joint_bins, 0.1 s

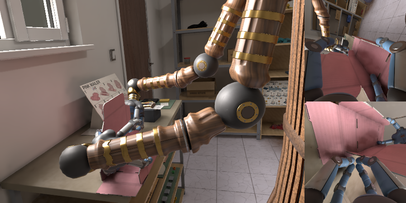R joints 2 20 15 61 39 -102 -62, 627 -153 36, -12 74 -66, 71 53 46, 12, tips 0 -16 179, 15 1 179, 0 16 179, -15 0 179. L joints 6 6 10 74 67 -105 -44, 533 94 94, -6 -95 -30, -87 20 -44, 170, tips 0 95 179, 94 0 179, 0 -95 178, -93 0 179. Torso joints 578. Base. Camera 202 806 454, 29 -92 -25, -96 -28 -8

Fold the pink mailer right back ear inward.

126 117 129 142 134 132 128 16 128 128 128 128 128 128 128 128 128 128 128 128 128 128 128 128 128 128 128 218 128 128 128 128 128 128 128 128 128 128 128 128 128 128 128 128
